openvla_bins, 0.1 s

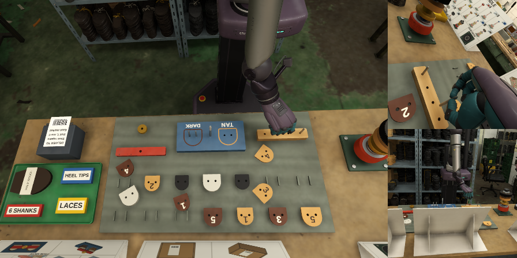R 271 -4 731, 11 44 89, 63 66 -41, 0, tips 17 37 106, 19 53 108, 6 44 64, -10 41 58, -22 41 53. Base. Camera 1634, -7 -39 -92

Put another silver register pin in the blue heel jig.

111 129 129 128 128 128 0 128 128 128 128 128 128 128 128 128 128 128 128 128 128 128 128 128 128
